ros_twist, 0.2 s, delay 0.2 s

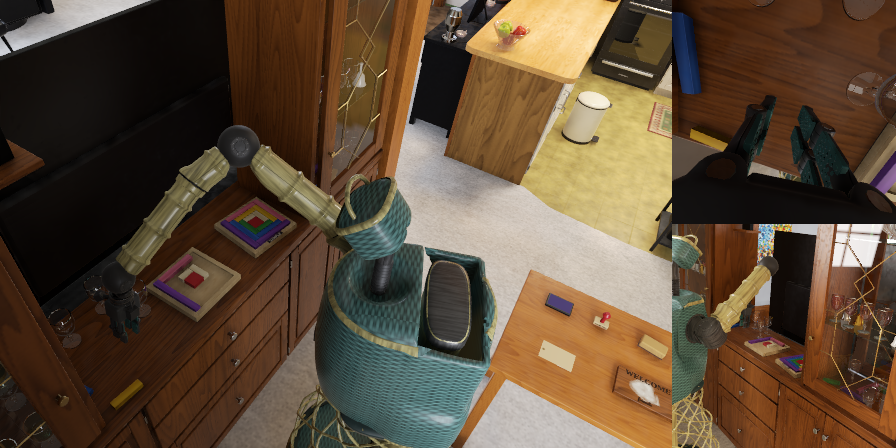R 762 78 983, 8 9 -99, -35 -93 -12, 32. Base. Camera 100 822 2307, 7 -71 -70, -98 -17 8

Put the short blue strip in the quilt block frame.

twist: {linear: {x: 0.123, y: 0.190, z: -0.037}, angular: {x: 0.14, y: -0.12, z: -0.01}}
gripper: {position: 0.032}
cmd_vel: {linear: {x: 0.000, y: 0.000}, angular: {z: 0.00}}
